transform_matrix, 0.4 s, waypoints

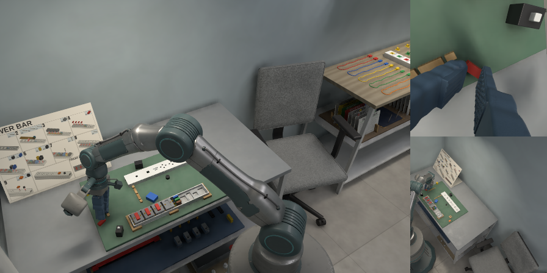R 538 396 852, -20 19 -96, -70 66 28, 16. Base. Camera -285 532 1862, 62 -46 -64, -59 -81 1
matrix: -0.684 -0.701 -0.200 0.538 -0.729 0.658 0.189 0.396 -0.001 0.275 -0.961 0.852; gripper: 0.016
base: 0.000 0.000 0.000

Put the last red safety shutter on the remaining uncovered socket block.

matrix: -0.058 -0.964 -0.258 0.538 -0.998 0.056 0.013 0.393 0.002 0.258 -0.966 0.852
